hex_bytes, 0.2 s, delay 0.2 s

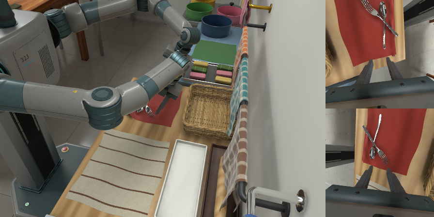R -26 722 809, -38 92 9, 89 39 -23, 50. L 34 722 1036, -38 92 9, -89 -39 23, 48. Base. Camera 1616, 2 67 75, 100 -3 0

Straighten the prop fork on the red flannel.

80F8047FA7D97EC8069B88077FE7F981C8108059AC800800800
